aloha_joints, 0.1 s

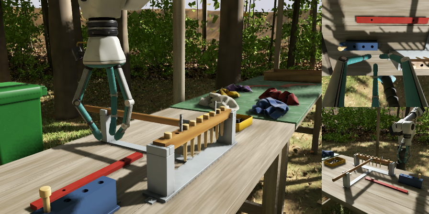R joints 132 -17 124 101 54 66 -74, 567 -387 185, -1 0 -100, -99 -14 1, 30, tips 0 -21 199, 18 11 199, -18 11 199. Torso joints 315. Base. Camera 636 206 369, -29 -93 -21, -95 30 -1
[2.310, -0.289, 2.165, 1.766, 0.940, 1.156, -1.284, 0.17, 0.000, -0.021, 0.199, 0.018, 0.011, 0.199, -0.018, 0.011, 0.199, 0.315, 0.000, 0.000, 0.000]

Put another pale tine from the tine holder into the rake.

[2.201, -0.294, 2.181, 1.535, 0.975, 1.223, -1.107, 0.17, 0.000, -0.022, 0.199, 0.017, 0.010, 0.199, -0.018, 0.010, 0.199, 0.315, 0.000, 0.000, 0.000]
